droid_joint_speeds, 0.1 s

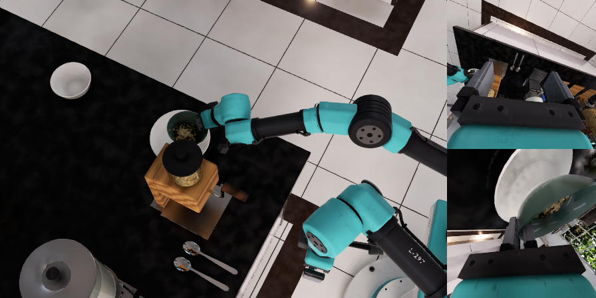R joints -6 61 57 -36 31 73, 927 -202 86, 59 4 -81, 59 67 46, 9. L joints -30 12 81 -17 98 29, 493 195 490, 0 0 -100, 0 100 0, 94. Camera 554 505 1648, 16 -38 -91, -95 -32 -4

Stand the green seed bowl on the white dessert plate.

[0.02, 0.34, -0.64, 0.10, 0.29, 0.02, 0.99, -0.01, -0.01, 0.01, 0.00, 0.00, 0.00, 0.00]
